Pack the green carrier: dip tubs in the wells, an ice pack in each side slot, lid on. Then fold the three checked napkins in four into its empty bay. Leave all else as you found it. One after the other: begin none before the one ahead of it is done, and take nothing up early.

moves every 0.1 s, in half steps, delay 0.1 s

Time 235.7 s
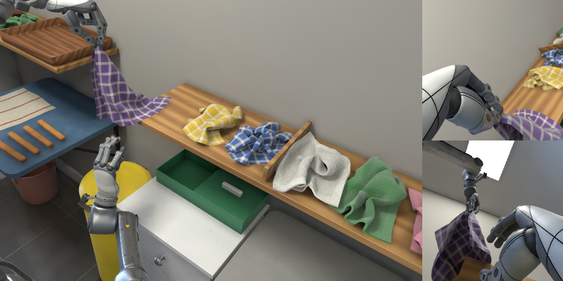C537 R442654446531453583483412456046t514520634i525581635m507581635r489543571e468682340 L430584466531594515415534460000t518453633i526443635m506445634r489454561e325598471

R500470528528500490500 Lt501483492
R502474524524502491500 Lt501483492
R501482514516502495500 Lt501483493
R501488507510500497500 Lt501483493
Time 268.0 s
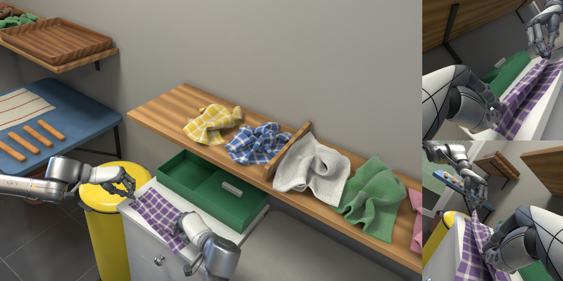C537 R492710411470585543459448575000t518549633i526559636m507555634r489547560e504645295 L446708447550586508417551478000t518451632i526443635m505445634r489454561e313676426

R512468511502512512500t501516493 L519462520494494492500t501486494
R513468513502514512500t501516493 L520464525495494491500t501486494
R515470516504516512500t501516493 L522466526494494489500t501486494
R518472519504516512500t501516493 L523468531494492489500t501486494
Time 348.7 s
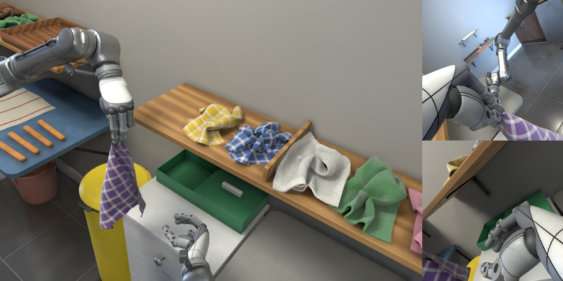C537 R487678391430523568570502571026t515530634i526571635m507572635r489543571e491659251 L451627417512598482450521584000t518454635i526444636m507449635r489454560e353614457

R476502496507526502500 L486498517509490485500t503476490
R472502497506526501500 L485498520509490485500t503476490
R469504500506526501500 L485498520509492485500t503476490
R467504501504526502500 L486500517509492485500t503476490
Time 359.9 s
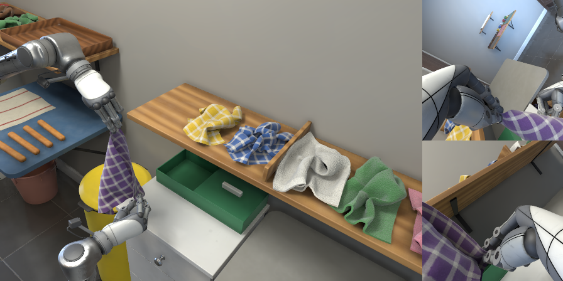C537 R460686418509513599597475494000t518546635i528554636m506551636r489545562e440699286 L445627429542591503442524578000t518454635i526444636m507449635r489454560e332619458

Rt502522491r500501499 Lt503476490
Rt502522491r500502499 Lt503476490
Rt502522491 Lt503476490
Rt502522491 Lt503476490
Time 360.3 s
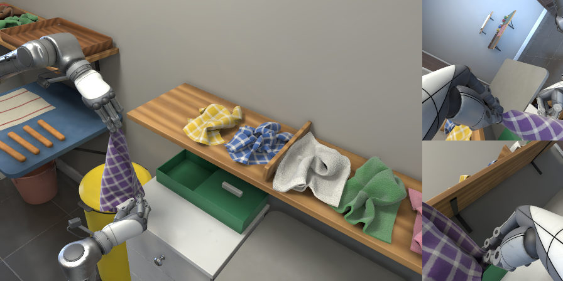C537 R460686418509513599597475494000t518546635i528554636m506550636r489547560e440699286 L445627429542591503442524578000t518454635i526444636m507449635r489454560e332619458

Rt502522491 Lt503476490
Rt502522491 Lt503476490
Rt502522490 Lt503476490
Rt502522490 Lt503476490
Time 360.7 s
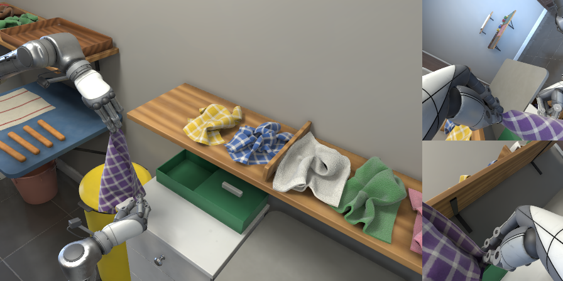C537 R460686418509513599597475494000t518546635i528554636m506550636r489547560e440699286 L445627429542591503442524578000t518454635i526444636m507449635r489454560e332619458

Rt502522491 Lt503476490
Rt502522491 Lt503476490
Rt502522491 Lt503476490
Rt502522491 Lt503476490
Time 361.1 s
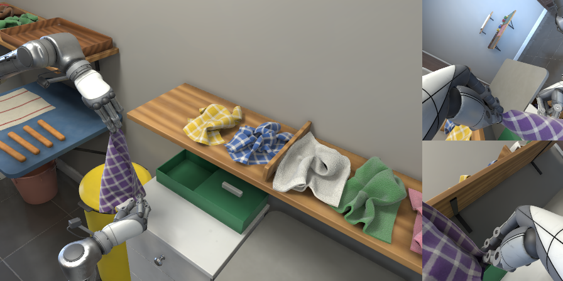C537 R460686418509513599597475494000t518546635i528554636m506550636r489547560e440699286 L445627429542591503442524578000t518454635i526444636m507449635r489454560e332619458

Rt502522491 Lt503476490
Rt502522491 Lt503476490
Rt502522491 Lt503476490
Rt502522491 Lt503476490
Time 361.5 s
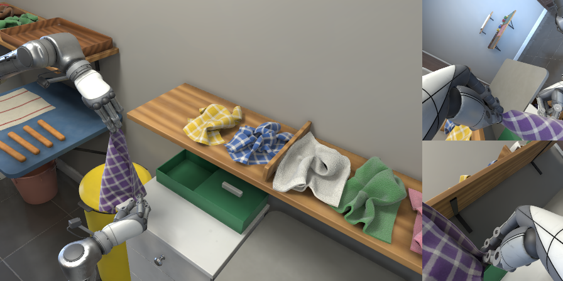C537 R460686418509513599597475494000t518546635i528554636m506550635r489547560e440699287 L445627429542591503442524578000t518454635i526444636m507449635r489454560e332619458

Rt502522491 Lt503476490
Rt502522491m499491494 Lt503476490
Rt502522490 Lt503476490
Rt502522490 Lt503476490
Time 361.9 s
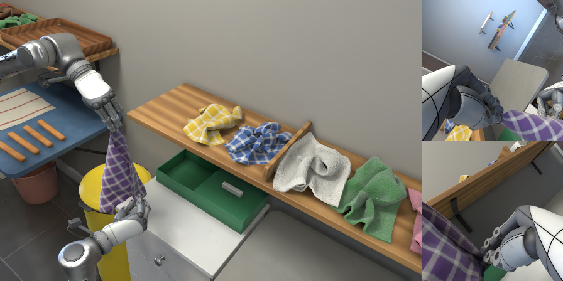C537 R460686418509513599597475494000t518546634i528554636m507550635r489547560e440699287 L445627429542591503442524578000t518454635i526444636m507449635r489454560e332619458

Rt502522490 Lt503476490
Rt502522491 Lt503476490
Rt502522491 Lt503476490
Rt502522491 Lt503476490
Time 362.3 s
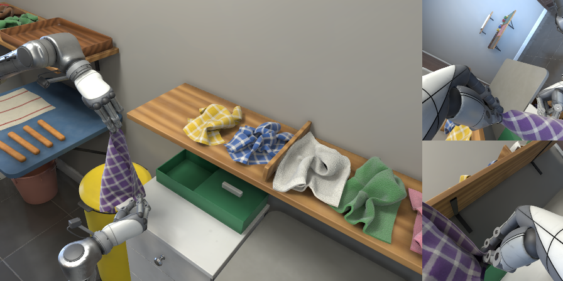C537 R460686418509513599597475494000t518546634i528554636m507550635r489547560e440699286 L445627429542591503442524578000t518454635i526444636m507449635r489454560e332619458

Rt502522491 Lt503476490
Rt502522491 Lt503476490
Rt502522491 Lt503476490
Rt502522491 Lt503476490
R503496495499498498500t502522491 L497498497502500499500t503476490
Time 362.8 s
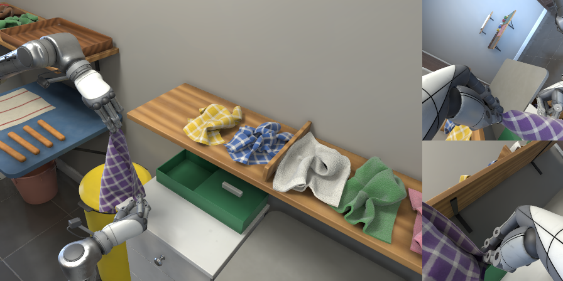C537 R460686418509513599597475494000t518546634i528554636m507550635r489547560e440699286 L445627429542591503442524578000t518454635i526444636m507449635r489454560e332619458

R506490492496496498500t502522491 L496498498503502497500t503476490
R514482486492490496500t502522491 L492498499506508495500t503476490
R520478481488486495500t502522491 L489500499508512494500t503476490
R524474478486482493500t502522491 L487500500508512494500t503476490
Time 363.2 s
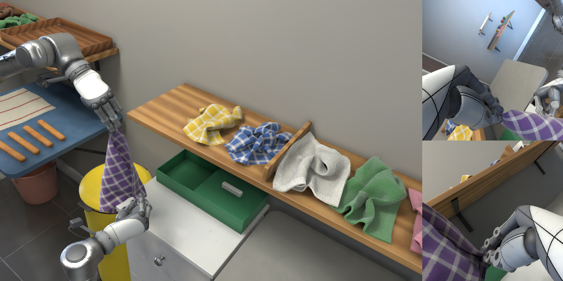C537 R463683416503519598596472502000t518546634i528554636m507551635r489547560e444698283 L444627430545589504446523581000t518454635i526444636m507449635r489454560e331620458

R522472477486482493500t502522491 L487502500508512494500t503476490
R521472478485482491500t502522491e567472474 L486502501511512494500t503476490
R519472479485484491500t502522491e573466476 L486502501511512494500t503476490
R518472480485484491500t502522491 L486502501509514495500t503476490
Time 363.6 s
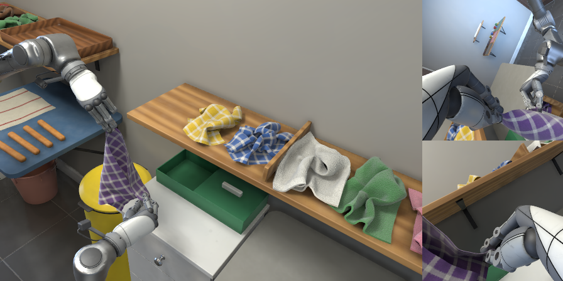C537 R467678412492529595593468518000t518546634i528554636m508551635r489547560e457693276 L441627430549587506455520587000t518454635i526444636m507449635r489454560e328621458

R518474480486482493500t502522491 L486506501509514495500t503476490
R517474483486482493500t502522491 L486506501509512492500t503476490
R514476483485482491500t502522491 L484506503509512492500t503476490
R513474484485484491500t502522491 L484504503508512494500t503476490
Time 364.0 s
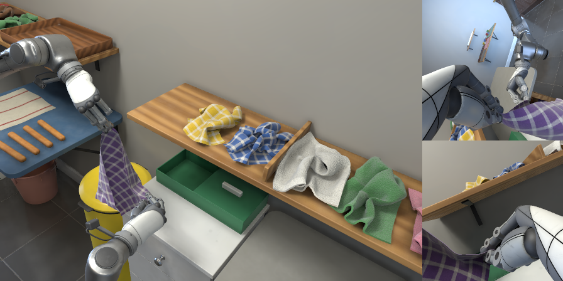C537 R469674409483538591589466531000t518546634i528554636m508551635r489547560e473683272 L439629431554584507463517591000t518454635i526444636m507449635r489454560e325622458

R511474486485484491500t502522490 L484506500508512494500t503476490
R511476488485482491500t502522490 L484508500508514494500t503476490
R510476490484482493500t502522491 L483508501508514491500t503476490
R505476491485482494500t502522491e570422500 L484508503508514491500t503476490
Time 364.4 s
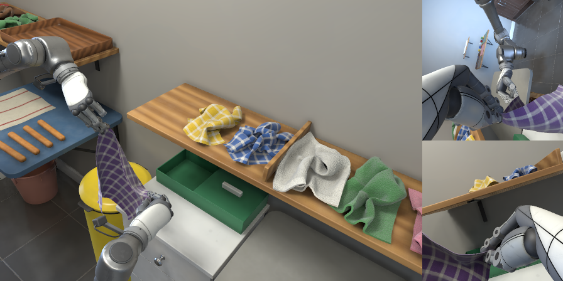C537 R472670406475549583582465546000t518546634i528554636m508551635r489547560e488670270 L436630432559581506473513595000t518455635i526444636m507449635r489454560e322625457

R504476492486482493500t502522491 L484508503506512492500t503476490e485508497
R503476495485482491500t502522491 L483508501505512491500t503476490
R501476494485482491500t502522491 L481512502504514489500t503476490
R501476494484482493500t502522491 L481514502505514488500t503476490
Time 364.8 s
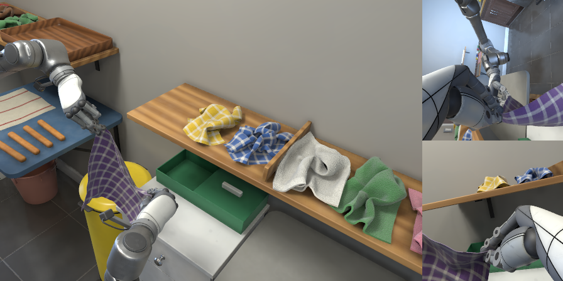C537 R472665404467560573572467561000t518546634i528554636m508551635r489547560e500654270 L433633433566575503484510598000t518455635i526444636m507449635r489454560e318627456

R501478494484482493500t502522491 L484516503505514488500t503476490
R499478493485482491500t502522491 L483518501504514489500t503476490
R499478493485482491500t502522490 L483522501504514489500t503476490
R498478494484484493500t502522491 L481524502504514489500t503476490
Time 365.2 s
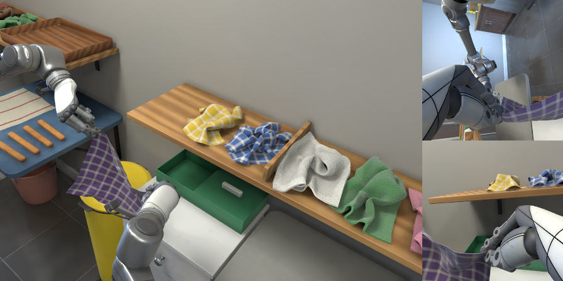C537 R472662403462569562563470572000t518546634i528554636m508552635r489547560e508637271 L430636433571570499493508599000t518455635i526444636m507449635r489454560e314632454

R498478494484484493500t502522491 L481524502504514486500t503476490
R498478494485482491500t502522491 L481526502503514487500t503476490
R496478493486482493500t502522491 L481528502503514487500t503476490
R495480494485482494500t502522491 L483530501503514487500t503476490
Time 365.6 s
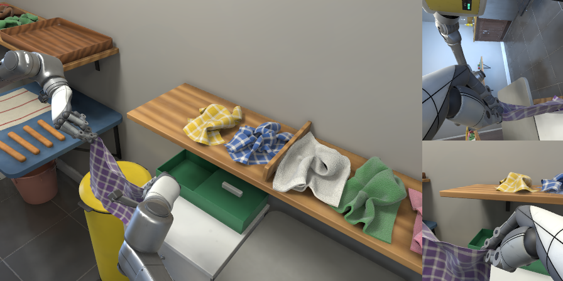C537 R472658401459577549552475582000t518546634i528554636m508552635r489547560e512620274 L426641434577563493504506600000t518455635i526444636m507449635r489454560e310638451

R495480494484482493500t502522491 L483532501504514486500t503476490
R495480494485482491500t502522491 L483532501504514486500t503476490
R493482495485482491500t502522491 L483532501503514487500t503476490
R493484495486486493500t502522491 L483528501502512490500t503476490
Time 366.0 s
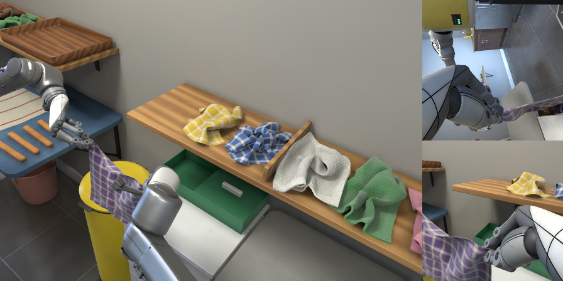C537 R471655400458584535540482590000t518546634i528554636m508552635r489547560e514604278 L423648434582555486515502599000t518455635i526444636m507449635r489454560e308645447

R496486495488488495500t502522491e499436521 L487522500502510490500t503476490e494514492
R497490497492492496500t502522491e500454516 L492514499t503476490
R497492497496496498500t502522491e499470511 L494508499502504499500t503476490
R499496496499498498500t502522491 L497504497t503476490
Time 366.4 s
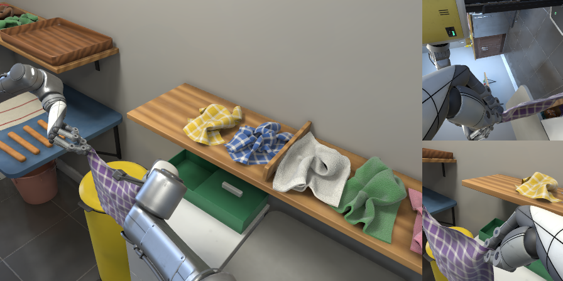C537 R470653399458587526532487594000t518546634i528554636m508552635r489547560e514594280 L421652435584550482521500598000t518455635i526444636m507449635r489454560e306647446

Rt502522491 Lt503476490
Rt502522491 L499498496502500499500t503476490
Rt502522491 L499498498t503476490
Rt502522491 Lt503476490
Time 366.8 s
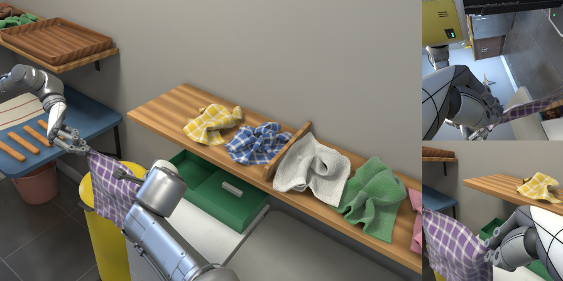C537 R470652399459587526532487594000t518547634i528555636m508552636r489547560e514594280 L421653434584550481522500598000t518455635i526444636m507449635r489454560e306647446

Rt502521491 L499498498t503476490
Rt502521491 Lt503476490
Rt502521491 Lt503476490
Rt502521491 Lt503476490
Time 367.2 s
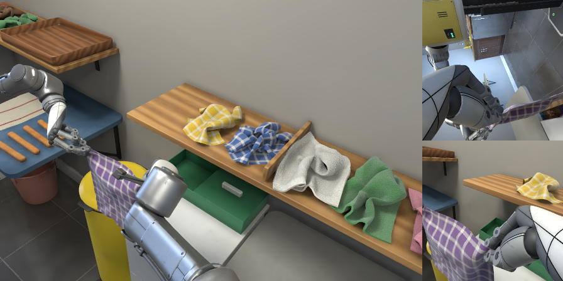C537 R470652399459587526532487594000t518547634i528555636m508552636r489547560e514594280 L421653435584550481522499598000t518455635i526444636m507449635r489454560e306647446

Rt502521491 Lt503476490
Rt502521491 Lt503476490
Rt502521491 Lt503476490
Rt502521491 Lt503476490
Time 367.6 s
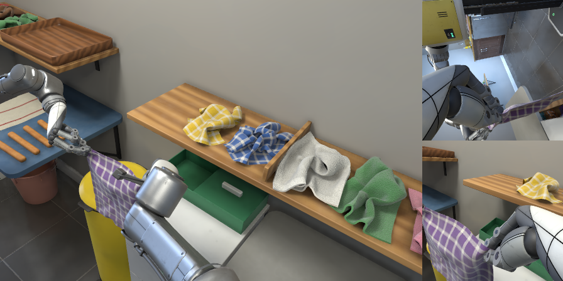C537 R470652399459587526532487594000t518547634i528555636m508552636r489547560e514594280 L421653435584550481522499598000t518455635i526444636m507449635r489454560e306647446

Rt502521491 Lt503476490
Rt502521491 Lt503476490
Rt502521491 Lt503476490
Rt502521491 Lt503476490
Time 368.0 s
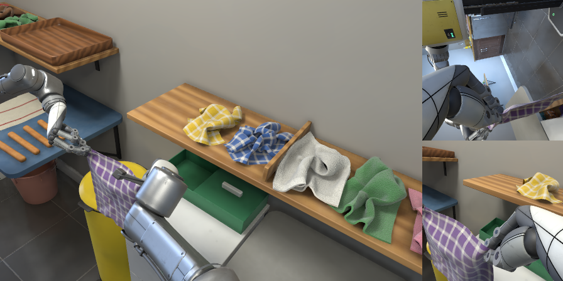C537 R470652399459587526532487594000t518547634i528555636m508552636r489547560e514594280 L421653435584550481522499598000t518455635i526444636m507449635r489454560e306647446

Rt502521491 Lt503476490
Rt502521491 Lt503476490
Rt502521491 Lt503476490
Rt502521491 Lt503476490
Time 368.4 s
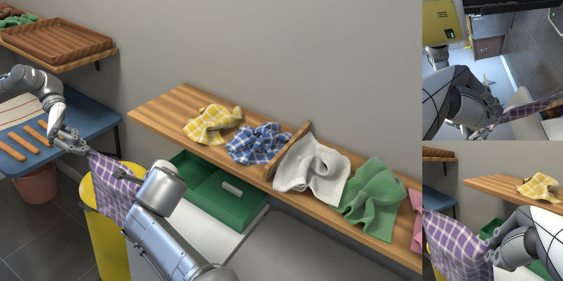C537 R470652399459587526532487594000t518547634i528555636m508552636r489547560e514594280 L421653435584550481522499598000t518455635i526444636m507449635r489454560e306647446

Rt502521491 Lt503476490
Rt502521491 Lt503476490
Rt502521491 Lt503476490 B501500500
Rt502521491 Lt503476490 B508500500
Rt502521491 Lt503476490 B519500500
Rt502521491 Lt503476490 B528500500
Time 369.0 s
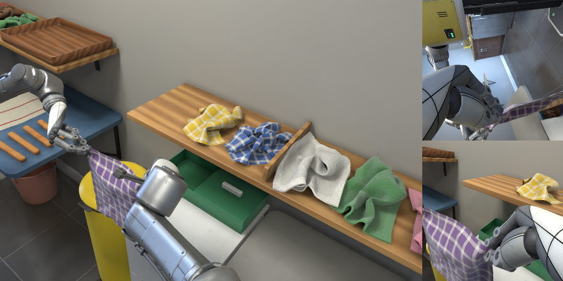C537 R472652401459587526532487594000t518547634i528555636m508552636r489547560e516594283 L422652436585550482522499598000t518455635i526444636m507449635r489454560e309647449

Rt502521491 Lt503476490 B530500500
Rt502521491 Lt503476490 B522500500
Rt502521491 Lt503476490
Rt502521491 Lt503476490
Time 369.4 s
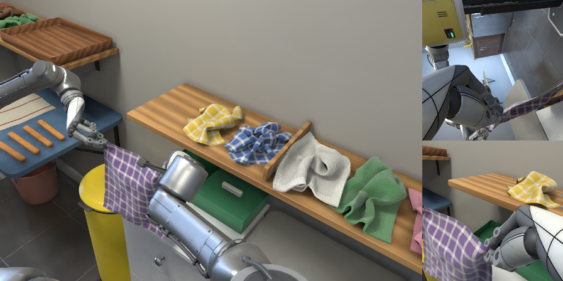C537 R480653410458587525532488594000t518547634i528555636m508552636r489547560e523594290 L431654445584551481522500598000t518455635i526444636m507449635r489454560e314647455

Rt502521491 Lt503476490
Rt502521491 Lt503476490
Rt502521491 Lt503476490
Rt502522491 Lt503476490
